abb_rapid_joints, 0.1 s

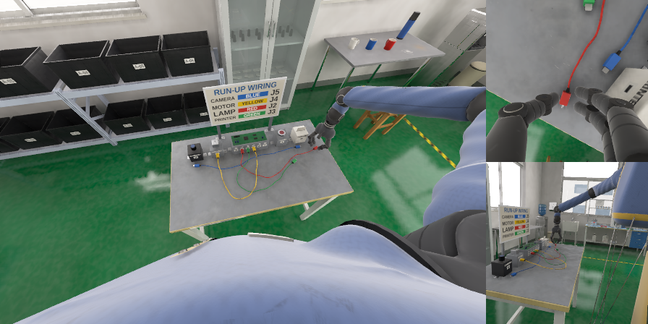R joints 80 58 -110 85 -61 -3 80, 733 -546 44, 0 1 -100, 80 60 0, 26, tips 0 -25 177, 15 23 178, -15 24 178. Torso joints 882. Camera 126 -15 883, 53 -4 -85, -9 -100 -1
MoveAbsJ [79.8,58.0,-110.1,84.9,-60.9,-2.9,80.5], vmax, fine, tool0;
g_MoveTo 25.7;
Set_thumb [0.0,-24.7,176.9];
Set_index [15.2,23.3,178.0];
Set_middle [-15.2,23.7,178.1];
Set_torso [882.0];

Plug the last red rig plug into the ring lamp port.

MoveAbsJ [78.8,57.7,-109.9,83.7,-60.2,-2.7,81.2], vmax, fine, tool0;
g_MoveTo 26.0;
Set_thumb [0.0,-24.8,176.9];
Set_index [15.2,23.1,177.9];
Set_middle [-15.2,23.9,178.0];
